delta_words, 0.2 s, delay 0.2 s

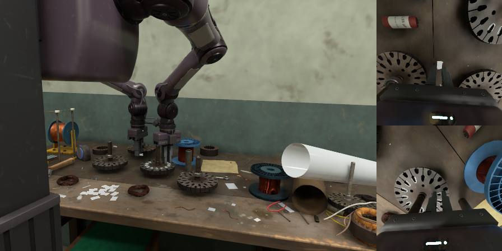R -80 314 948, 0 100 0, 77 0 64, 12. L -223 322 1062, 1 100 0, -27 0 -96, 12. Base. Camera 1123, 1 17 99, 100 -3 0

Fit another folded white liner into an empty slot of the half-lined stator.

R right 1 down 1 tipaway 0 open 5 L right 0 close 1 B500500500
